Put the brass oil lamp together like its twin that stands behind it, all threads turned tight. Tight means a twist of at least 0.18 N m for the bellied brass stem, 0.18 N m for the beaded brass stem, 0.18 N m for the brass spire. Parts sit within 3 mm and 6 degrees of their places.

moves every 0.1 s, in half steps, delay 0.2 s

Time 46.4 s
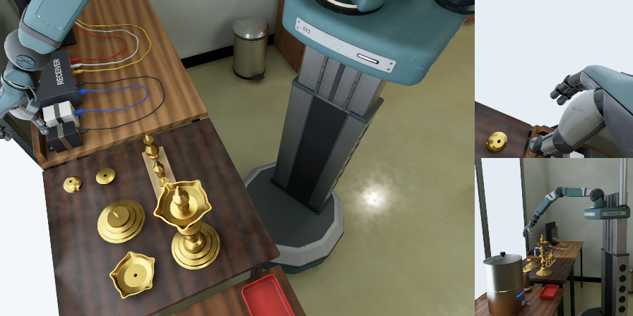C556 R373647365500600500402500482068t515505624i521588625m504588625e470542387

R500536500e500536500
R500544500e500542500
R500554500e498552501
R500544500e500544500
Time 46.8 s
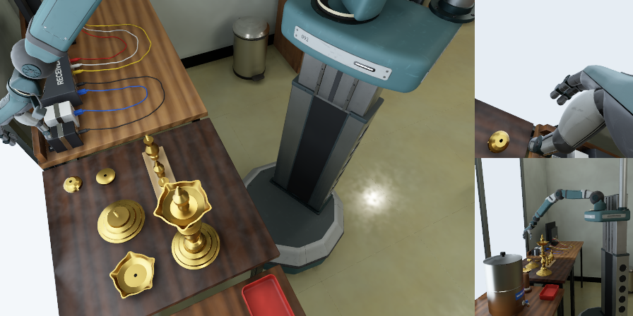C556 R373654365500600500402500482068t515505624i521588625m504588625e470547387

R500542500e500542500
R500542500e500542500
R500538500e500538500
R500534500e500534500
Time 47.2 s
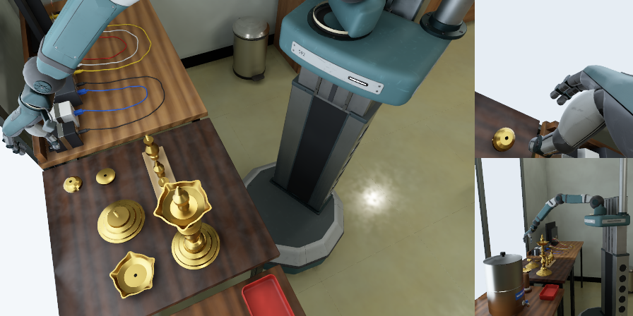C556 R373663365500600500402500482068t515505624i521588625m504588625e470556387

R500534500e500536500
R500540500e500540500
R500538500e500538500
R500536500e500536500
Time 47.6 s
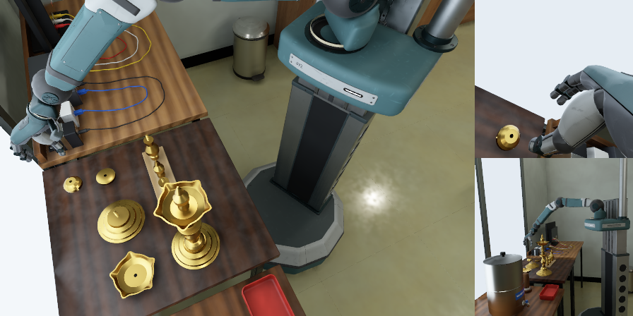C556 R373671365500600500402500482068t515505624i521588625m504588625e470564387

R501536502e500536500
R501536502e500536500
R500536500e500536500
R500536500e500536500
